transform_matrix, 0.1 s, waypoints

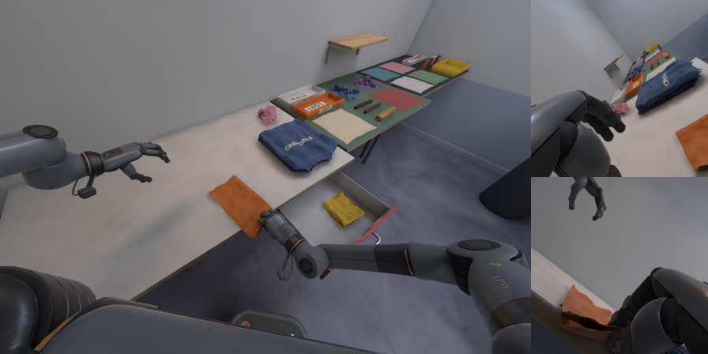R 440 71 826, 50 55 -66, 45 49 75, 0, tips 15 38 124, 24 51 125, 6 51 125, -13 47 121. L 473 419 1021, 37 -22 -90, -79 44 -43, 64, tips 17 -7 123, 27 -87 125, 6 -87 124, -16 -87 121. Base. Head 9 49. Camera 128 12 1437, 65 10 -75, 15 -99 0
right matrix: -0.736 0.452 0.504 0.440 0.677 0.488 0.552 0.071 0.003 0.747 -0.665 0.826; gripper: 0.000; thumb: 0.015 0.038 0.124; index: 0.024 0.051 0.125; middle: 0.006 0.051 0.125; ring: -0.013 0.047 0.121
left matrix: -0.493 -0.787 0.370 0.473 -0.870 0.442 -0.218 0.419 0.008 -0.430 -0.903 1.021; gripper: 0.064; thumb: 0.017 -0.007 0.123; index: 0.027 -0.087 0.125; middle: 0.006 -0.087 0.124; ring: -0.016 -0.087 0.121
base: 0.000 0.000 0.000
head: 0.150 0.849

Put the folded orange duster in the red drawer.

right matrix: -0.730 0.481 0.485 0.446 0.684 0.512 0.520 0.075 0.002 0.712 -0.703 0.844; thumb: 0.022 0.078 0.103; index: 0.022 0.026 0.112; middle: 0.006 0.037 0.118; ring: -0.013 0.047 0.120
left gripper: 0.063; ring: -0.016 -0.086 0.121
head: 0.158 0.843
